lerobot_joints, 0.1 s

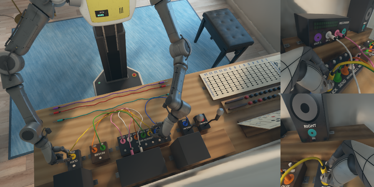R joints 43 56 -84 56 8 18 127, 723 -392 86, 9 65 -76, 98 -21 -6, 1, tips 16 38 135, 17 63 136, 7 48 68, -11 47 60. L joints 41 25 -39 64 81 -46 5, 716 75 86, -26 -58 -77, -92 40 2, 1, tips 16 -38 134, 18 -62 135, 7 -48 68, -11 -47 60. Torso joints 854. Base. Camera 947 -97 1074, -44 16 -88, 28 96 4
{"right_j1.pos": 43.5, "right_j2.pos": 56.4, "right_j3.pos": -84.2, "right_j4.pos": 56.5, "right_j5.pos": 8.0, "right_j6.pos": 17.7, "right_j7.pos": 127.0, "right_grip.pos": 1, "right_thumb_x.pos": 16.5, "right_thumb_y.pos": 38.1, "right_thumb_z.pos": 134.6, "right_index_x.pos": 16.9, "right_index_y.pos": 63.1, "right_index_z.pos": 136.3, "right_middle_x.pos": 7.2, "right_middle_y.pos": 48.2, "right_middle_z.pos": 68.0, "right_ring_x.pos": -10.6, "right_ring_y.pos": 47.1, "right_ring_z.pos": 60.1, "left_j1.pos": 41.3, "left_j2.pos": 25.1, "left_j3.pos": -39.4, "left_j4.pos": 64.3, "left_j5.pos": 81.4, "left_j6.pos": -45.8, "left_j7.pos": 4.6, "left_grip.pos": 1, "left_thumb_x.pos": 16.5, "left_thumb_y.pos": -38.1, "left_thumb_z.pos": 134.1, "left_index_x.pos": 18.2, "left_index_y.pos": -62.2, "left_index_z.pos": 135.1, "left_middle_x.pos": 7.4, "left_middle_y.pos": -48.5, "left_middle_z.pos": 67.5, "left_ring_x.pos": -11.1, "left_ring_y.pos": -46.9, "left_ring_z.pos": 60.4, "t1.pos": 854.1, "forward.pos": 0.0, "left.pos": 0.0, "turn_left.pos": 0.0}

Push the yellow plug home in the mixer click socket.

{"right_j1.pos": 43.1, "right_j2.pos": 55.0, "right_j3.pos": -84.3, "right_j4.pos": 54.2, "right_j5.pos": 8.5, "right_j6.pos": 18.7, "right_j7.pos": 126.3, "right_grip.pos": 0, "right_thumb_x.pos": 19.4, "right_thumb_y.pos": 48.1, "right_thumb_z.pos": 131.6, "right_index_x.pos": 18.9, "right_index_y.pos": 51.4, "right_index_z.pos": 132.3, "right_middle_x.pos": 7.2, "right_middle_y.pos": 48.3, "right_middle_z.pos": 67.9, "right_ring_x.pos": -10.6, "right_ring_y.pos": 46.1, "right_ring_z.pos": 60.1, "left_j1.pos": 42.5, "left_j2.pos": 22.4, "left_j3.pos": -34.6, "left_j4.pos": 54.4, "left_j5.pos": 91.6, "left_j6.pos": -49.0, "left_j7.pos": -6.6, "left_grip.pos": 0, "left_thumb_x.pos": 18.5, "left_thumb_y.pos": -56.4, "left_thumb_z.pos": 128.2, "left_index_x.pos": 20.3, "left_index_y.pos": -45.9, "left_index_z.pos": 129.1, "left_middle_x.pos": 7.4, "left_middle_y.pos": -48.6, "left_middle_z.pos": 67.6, "left_ring_x.pos": -11.1, "left_ring_y.pos": -47.0, "left_ring_z.pos": 60.4, "t1.pos": 854.0, "forward.pos": 0.1, "left.pos": 0.0, "turn_left.pos": 0.0}
